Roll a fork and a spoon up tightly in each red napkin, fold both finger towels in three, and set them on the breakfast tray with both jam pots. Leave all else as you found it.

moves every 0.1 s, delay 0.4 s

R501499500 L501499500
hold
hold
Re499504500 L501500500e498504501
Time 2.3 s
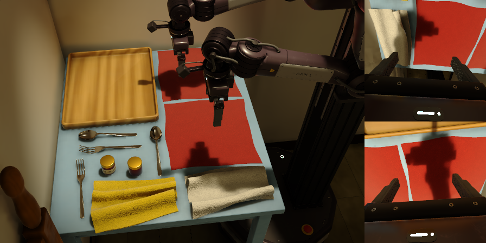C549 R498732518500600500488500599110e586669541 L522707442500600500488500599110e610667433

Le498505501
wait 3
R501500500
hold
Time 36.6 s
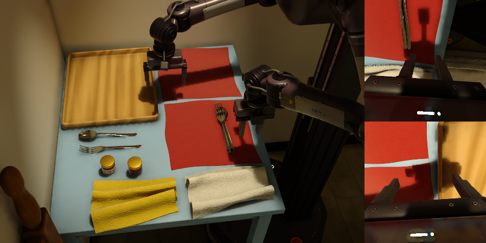C549 R487743504500600500401500489110e569669534 L552741448500600500599500512040e605657381

R544500490500500500488 L501508501500500500497
R543502489 L502508502
R543504489500500500490 L502507502500500500497
R543508489 L502507501
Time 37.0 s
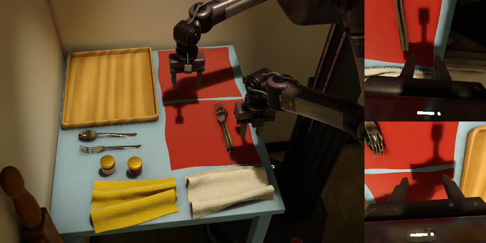C549 R507743500500600500401500489064e582666541 L553745448500600500599500512037e604658381

R543511489499500500491 L502508501
R540514488 L501507501
R538516488500500499495 L501507501
R531514491 L501506501
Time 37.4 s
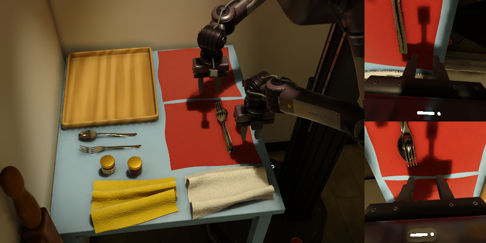C549 R525744495500600500401500489042e588661553 L553748449500600500599500512031e603659383

R523511493 L501504501500500500497
R512506496
L501500500
hold
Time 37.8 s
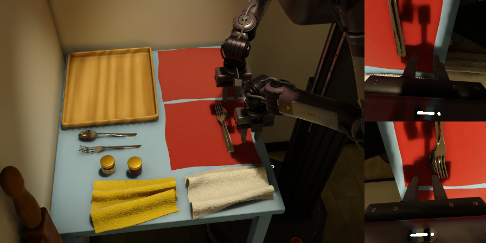C549 R543750490500600500401500489028e584658562 L553752449500600500599500512031e602659383

hold
hold
hold
hold
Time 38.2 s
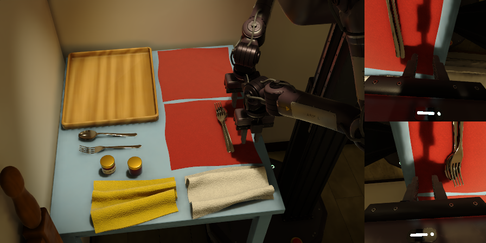C549 R549753488500600500401500489028e582658562 L553753450500600500599500512031e602660384

hold
R501499499
R502499499
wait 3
R502505501 L501505500
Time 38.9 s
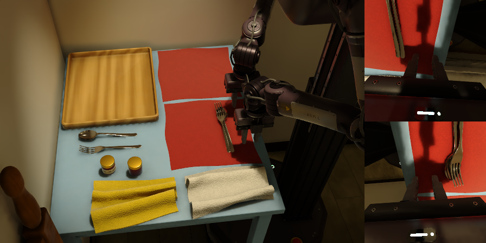C549 R549753488501600500401501489028e582658562 L554753450500600500599500512028e602660384

R504510501 L501510500
R504512500 L501512500
R504513500 L501513500
R502511500 L501511500
R501509500 L501508500
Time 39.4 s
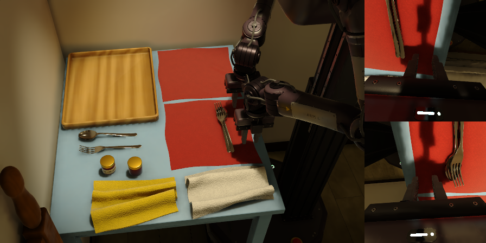C549 R549753488500600500401500489028e582658562 L554753450500600500599500512028e602660384

R501506500 L500505500
L500503500
hold
hold
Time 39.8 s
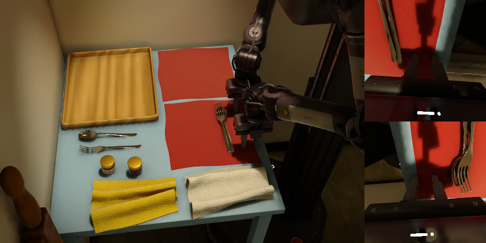C549 R551759488500600500401500489028e581659561 L554759450501600499599500512028e600661386

R501502500500500500496 L501503500500500500496
hold
R501502500500500500496 L501503500500500500496
R501502501500500500497
hold
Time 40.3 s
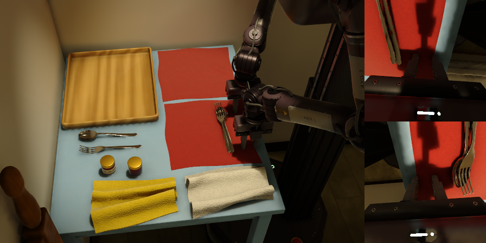C549 R551760488500600500401500489028e581660560 L554760450500600500599500512028e600661386

R501502501500500500490 L501503499500500500497
R501502501500500500490
R501502501500500500505
hold
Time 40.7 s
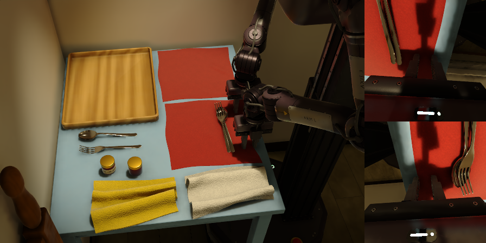C549 R551760488500600500401500489024e580660560 L554760450500600500599500512024e600661386

hold
hold
L501503499500500500503
R501502501500500500496 L501503499500500500496
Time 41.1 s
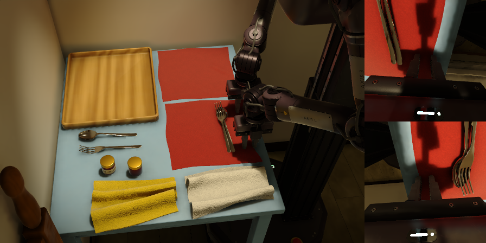C549 R551760488500600500401500489014e581660560 L554760450500600500599500512021e600661386

hold
R501502501500499500496
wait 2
R501502501500500500497 L500502499
R501502501500500500490
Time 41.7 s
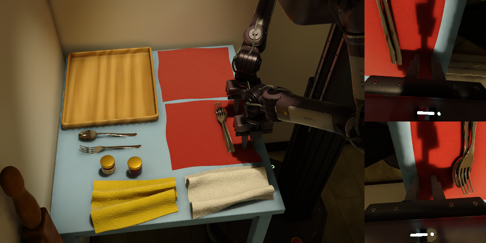C549 R551760488500600500401500489023e581660560 L554760450500600500599500512021e600661386

hold
R500502501500500500505 L500502499500500500496
hold
L500502499500500500496
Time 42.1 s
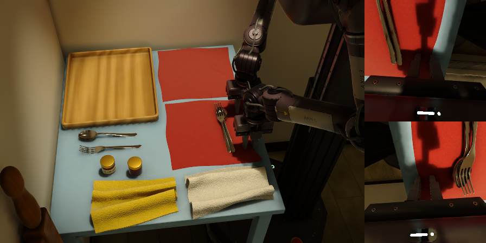C549 R551760488500600500401500488017e581660560 L554760450500600500599500512018e600661386

hold
hold
hold
R500502501501501500496 L501502499499500500496
hold
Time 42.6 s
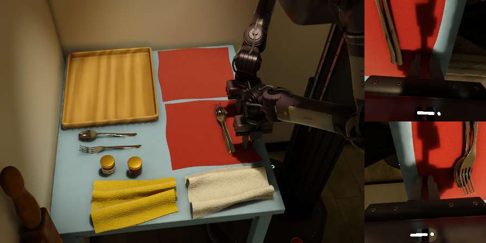C549 R551760488500600499401500488010e581660561 L554760450500600500599500512018e600661386

R500501501500500500500 L501502499500500500497
hold
L501502499500500500504
R501501501500500500497 L501502499500500500497
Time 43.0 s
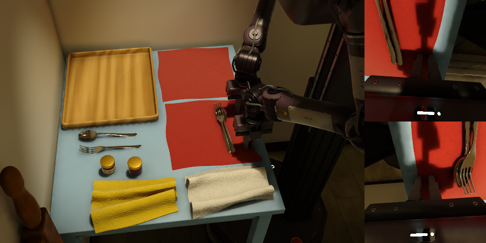C549 R551760488500600500401500489014e581660560 L554760450500600500599500512011e600661386

hold
R501501501500500500504 L501502499499500500497
hold
hold
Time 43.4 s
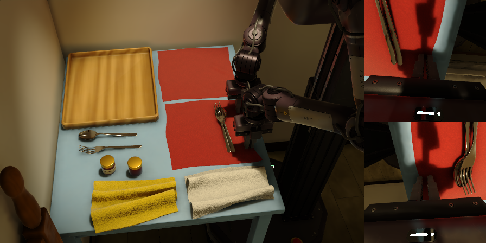C549 R551760488500600500401500488004e581660560 L554760450500600500599500512007e600661386

hold
hold
L501502499500500500500
R501501501501500500497 L501502499500500500497
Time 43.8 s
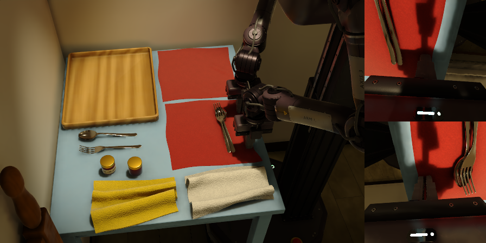C549 R551760488500600499401500488005e581660560 L554760450500600500599500512000e600661386

hold
R501501500500500500500
L501502499500500500505
L501502499500500500490
hold
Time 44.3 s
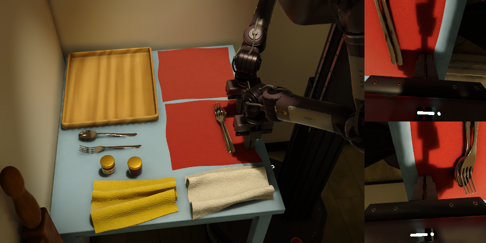C549 R551760488500600500401500488005e581660560 L554760450500600500599500512003e600661386

hold
hold
hold
hold
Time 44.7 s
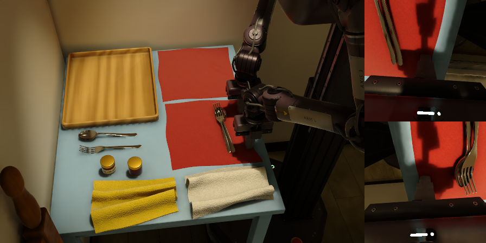C549 R551760488500600500401500488000e580660560 L554760450500600500599500512000e600661386

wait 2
R502497501 L502497499
R503493501 L503494499
L502495500
hold
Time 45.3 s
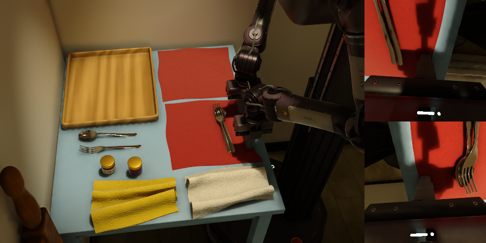C549 R551760488500600500401500488000e580660560 L554760450500600500599500512000e600661386

hold
hold
R501499500500500500534 L500500500500500500534
hold
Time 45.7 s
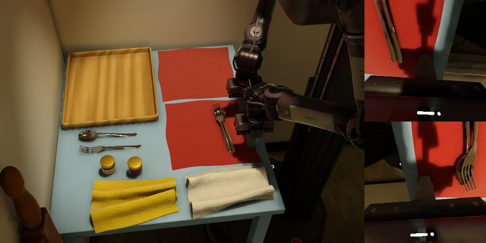C549 R551758488500600500401500488000e581659561 L554758450500600500599500512000e601661385

hold
hold
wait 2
R500500500
hold
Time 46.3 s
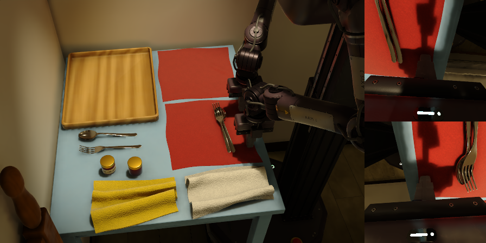C549 R552758488500600500401500488000e581659562 L554758450500600500599500512000e601661385

hold
hold
R502503499500500503500 L502502500500500503500
R502505500499500505500 L502505500499500505500
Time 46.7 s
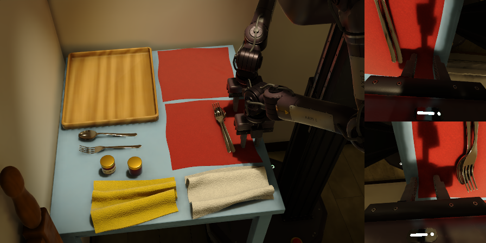C549 R552758488500600500401500488034e581659562 L554758450500600500599500512034e601661385

R502506501499500506500 L502506500499500506500
R502505500500500505500 L502505500499500505500
R501503500500500503500 L502504500500500503500
hold
hold
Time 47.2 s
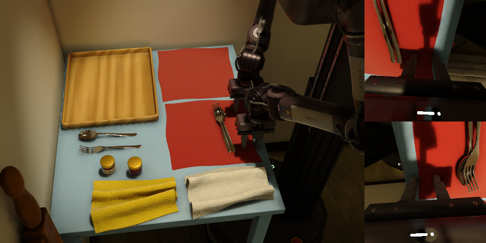C549 R552759488498600500401498488034e579659563 L555759450497600500599503512034e599661383

R503504501500500501500 L504504500500500501500
R505504501 L507504500
R508504501 L510505500
R512504502500500501500 L514505501499500501500
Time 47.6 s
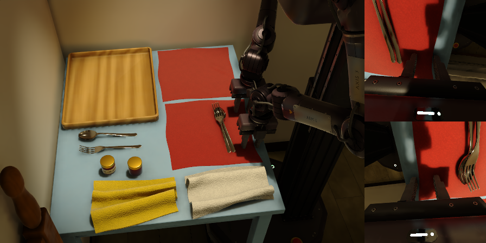C549 R552760488492600499401492489034e576659563 L555760450492600499599508512034e597660382

R516504502 L518505501
R519504502500499501500 L521505502500501500500
R521505503 L524506502500501500500
R522505503500499500500 L525506502
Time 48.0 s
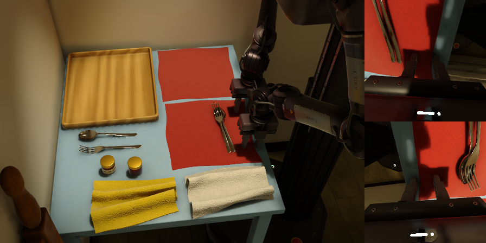C549 R552760488491600499401491489033e576659564 L555760450491600499599509512033e596660381

R522505503 L525506502500501499500
R522505503500499499500 L525506502500501499500
R521505502 L525506502500501499500
R518504502500500500500 L522506502
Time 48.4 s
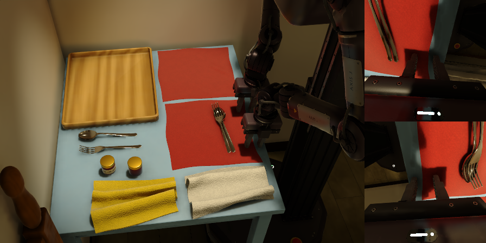C549 R554759489488599499401488489032e575658565 L557759450488599499599512512032e595660380

R511502500 L519505502500500499500
R509500501 L509501502
R506500500500500500500 L507501502500500500500
R504500500 L507501501
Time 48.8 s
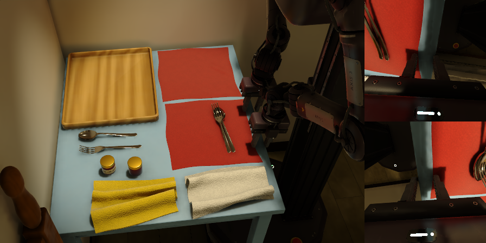C549 R559760489487599498402487488033e575658565 L562760451486599498598514512032e595659379

hold
R502500500
hold
hold
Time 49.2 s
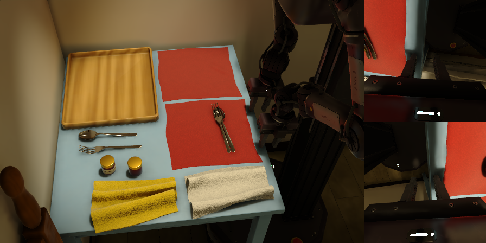C549 R565761490487599499402487489034e576658565 L569761451486599498598514512034e596660380

R499495499500500498500 L501495501500500497500
R496491499500500495500 L498490500501500494500
R491491499501500493500 L489491499501500493500
R485494498501500492500 L483495498501500492500
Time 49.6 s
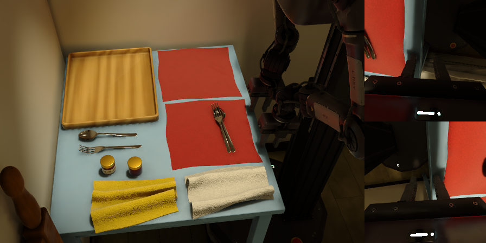C549 R566761490487599498402487489034e576658565 L570761451486599498598514512034e596660380

R479497497501500493500 L477497498501500493500
R477499498501500494500 L476498497501500494500
R484500499501500496500 L482499497500500496500
R493501500500500498500 L490501498500500498500
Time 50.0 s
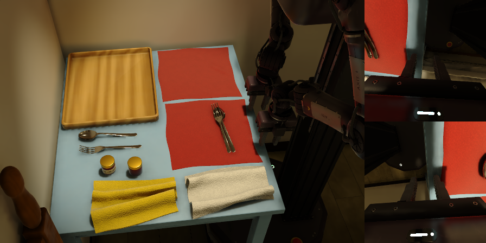C549 R564758490493600499401493488034e577657566 L568758451493600499599507512034e598659379

R497504500500500499500 L496504500
R499506499 L500506500
R501506499 L500507500500500500500
R501505500 L500506500
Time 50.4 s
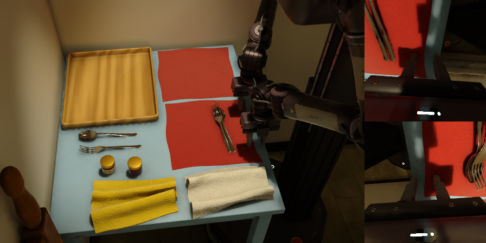C549 R556757489501600500401501489034e582658563 L559757450501600500599499512034e602660384

R500503500 L500503500
hold
hold
R502501501 L503502500
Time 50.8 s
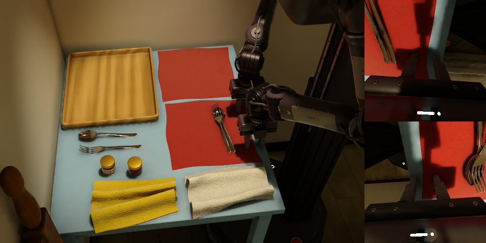C549 R555759489503600500401503488034e582659561 L557759450503600500599497512034e602661386

R505501501 L506502500
R508501501500500500500 L509502501
R510501502 L512502501500500500500
R511501502500500501500 L514502501
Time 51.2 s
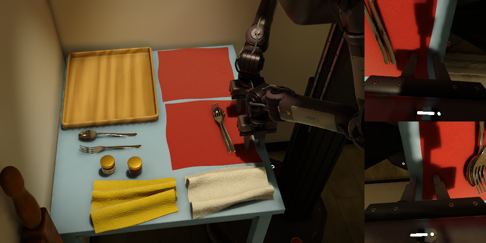C549 R555760489503600500401503489034e582659561 L557760450502600500599498512034e601661386

R512501502 L514502501
R512501502 L514502501
R512501502 L514502501500500500500
R512501501500500500500 L513502500
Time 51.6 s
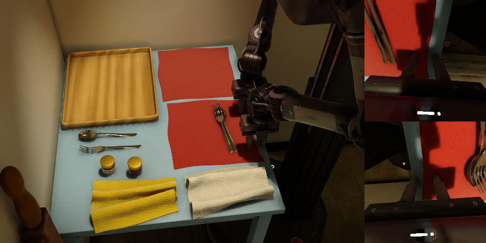C549 R556760489502600500401502489034e582659562 L559760450502600500599498512034e601660384

R511501501 L513502500499501500500
R511501502 L514502501
R511501502500500500500 L513502501500500500500
R510501501 L510502500
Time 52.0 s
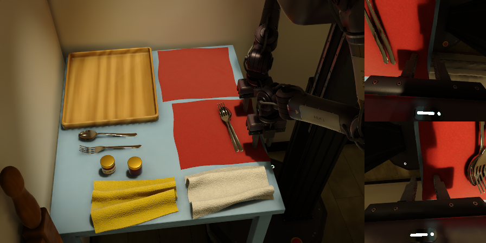C549 R561760490501600500401501489034e581658564 L565760451501600500599499512034e602659383

R507501501 L509502500
R505501501
hold
hold
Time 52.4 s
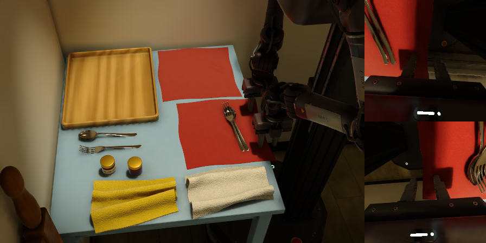C549 R565760490501600500401501489034e581657565 L569760452500600500599500511034e601659381

hold
hold
hold
hold
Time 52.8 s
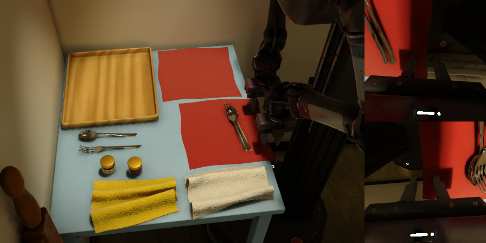C549 R567760490500600500401500489034e581657565 L571760452500600500599500512034e601659381

R501501500500500504500 L502502499499500503500
R500502500499500508503e492501501 L501502499499500507503
R499502501499500511500 L500502499499500511500
R499501501499500513504 L499502499498500514504
R498501500498500515500 L498502499498500515500
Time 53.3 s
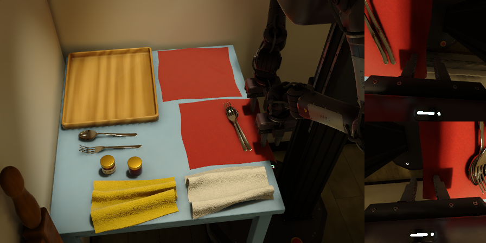C549 R567760490500600500401500489034e581657565 L571760452499600500599501512034e601659381

R497500500498500516500 L498500499498500515500
R498500501499500510500 L499499499498500510500e489505507
Le486503502
R501500500500500501500 L499500500500500501500e485502499
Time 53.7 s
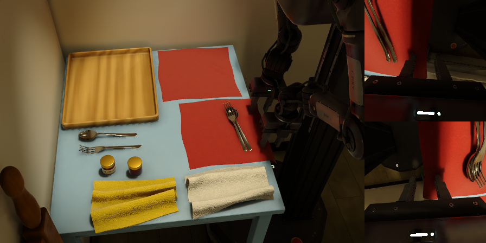C549 R566761490485599498402485489038e576658565 L571761452484599498598516512038e596660380

R500500499500500505500 L499501500500500505500e489504505
R499500499499500511500 L499500500499500511500e495507514
R499499500499500511500 L500499500498500510500e495506514
L500499500499500505500e490504507
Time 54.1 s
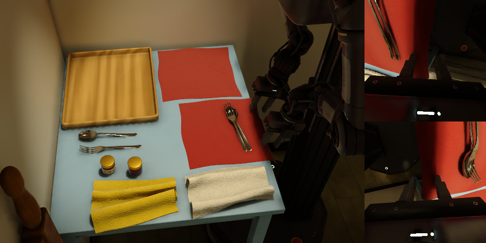C549 R565761490470595496405470489038e575660562 L570761451470595496595530511038e591662383

Le487502502
Le488501501
R499500499e490502499
Re484503498
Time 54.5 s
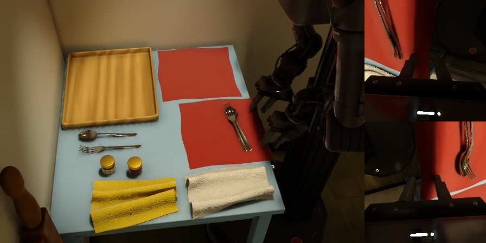C549 R565760490459591495410459489038e577661558 L570760451459591495590542511038e587664386

R500500500500500501503e487503497 L501500500500500501503
R500500500499500506500e497504491 L501500500499500506500
R499500500499500511504 L500500500499500511504e501506519
R500499500499500511500 L499499500499500510500
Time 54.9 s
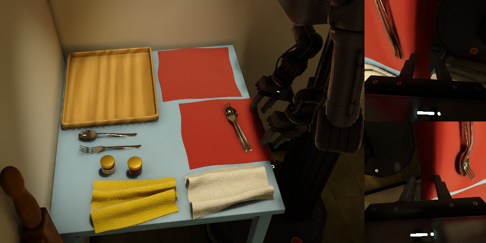C549 R565760490459591495410458489038e575662558 L569761451458591495590542511038e583665387

R500499500499500507500 L499499500499500505500
hold
L499500500
hold
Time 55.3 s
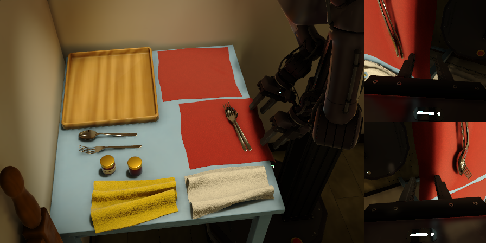C549 R564760490449586494415449490041e573664554 L569761451449586494585551510042e583666391

hold
hold
hold
R500499500500500500496 L500499500500500500496
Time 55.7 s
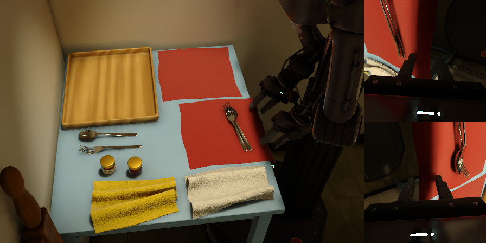C549 R564760490446584493417445490042e575664552 L569760451447585494584553510042e583667393

hold
R499499500500500500496 L499499499500500500496
R499499500
R499499500500500500496 L499499500
R499499500 L499499501500500500496
